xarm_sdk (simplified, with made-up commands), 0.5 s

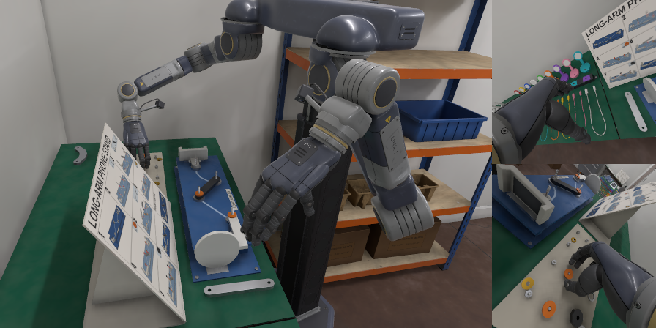R 373 -330 34, 0 0 -100, 9 100 0, 33, tips 15 23 125, 24 71 125, 7 71 125, -10 40 66, -22 39 60. L 337 397 279, 0 0 -100, -100 0 0, 96, tips 15 12 123, 21 -106 124, 4 -106 125, -13 -107 122, -28 -104 102. Base. Camera 627 754 613, -46 -75 -47, -87 49 6
right.set_servo_cartesian([372.9, -329.6, 33.5, 179.8, 0.0, 174.8])
right.set_gripper_position(289)
right.move_thumb(15.2, 23.0, 124.6)
right.move_index(24.0, 70.6, 125.5)
right.move_middle(6.6, 70.6, 125.1)
right.move_ring(-9.9, 40.5, 66.0)
right.move_little(-21.5, 39.3, 59.6)
left.set_servo_cartesian([337.3, 397.2, 279.3, 179.9, 0.2, -89.9])
left.set_gripper_position(850)
left.move_thumb(15.1, 12.0, 123.1)
left.move_index(21.1, -105.7, 124.2)
left.move_middle(4.0, -106.2, 125.3)
left.move_ring(-12.5, -106.9, 121.5)
left.move_little(-28.1, -104.4, 102.2)
base.move(0.0, 0.0, 0.0)

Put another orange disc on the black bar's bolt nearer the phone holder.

right.set_servo_cartesian([372.9, -329.9, 24.2, 179.9, 0.1, 174.8])
right.set_gripper_position(274)
right.move_thumb(15.3, 25.5, 124.6)
right.move_index(24.0, 68.1, 125.5)
right.move_middle(6.6, 68.6, 125.0)
right.move_ring(-9.9, 40.6, 66.1)
right.move_little(-20.8, 39.3, 59.0)
left.set_servo_cartesian([337.3, 397.3, 279.3, 179.8, 0.2, -89.9])
base.move(-0.1, 0.2, 0.0)
